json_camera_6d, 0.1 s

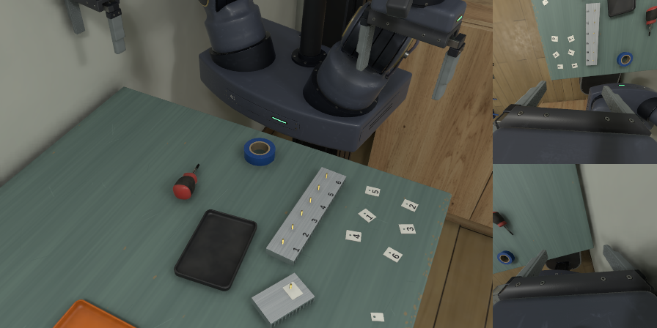R -281 -244 930, 0 73 69, -78 -43 45, 110. L 224 -130 714, 0 72 69, -78 -43 45, 110. Camera 656, 0 -73 -69
{"right": {"position": [-0.281, -0.244, 0.930], "rotation": [-0.625, 0.537, -0.566, -0.780, -0.430, 0.454], "gripper": 0.110}, "left": {"position": [0.224, -0.130, 0.714], "rotation": [-0.626, 0.538, -0.565, -0.780, -0.430, 0.454], "gripper": 0.110}}

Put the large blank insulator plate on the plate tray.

{"right": {"position": [-0.282, -0.244, 0.930], "rotation": [-0.625, 0.537, -0.566, -0.780, -0.430, 0.454], "gripper": 0.110}, "left": {"position": [0.224, -0.130, 0.714], "rotation": [-0.626, 0.538, -0.565, -0.780, -0.430, 0.454], "gripper": 0.070}}
